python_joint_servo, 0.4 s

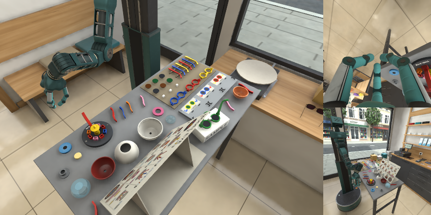R joints -21 22 97 -49 -104 -91, 539 68 97, 33 -2 -94, -16 98 -8, 18, tips 0 -17 152, 14 8 152, -15 9 152. Torso joints 731. Base. Camera 692 824 759, -51 -41 -75, -63 77 1
arm.servo_j([-0.363, 0.377, 1.695, -0.856, -1.811, -1.593])
arm.gripper.move(0.018)
arm.move_thumb(0.000, -0.017, 0.152)
arm.move_index(0.014, 0.008, 0.152)
arm.move_middle(-0.015, 0.009, 0.152)
torso.move(0.731)
base.move(0.000, 0.000, 0.000)

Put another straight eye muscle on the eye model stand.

arm.servo_j([-0.369, 0.363, 1.731, -0.864, -1.825, -1.603])
arm.move_thumb(0.000, -0.017, 0.153)
arm.move_index(0.014, 0.009, 0.152)
arm.move_middle(-0.015, 0.008, 0.152)
base.move(0.072, 0.000, 0.000)
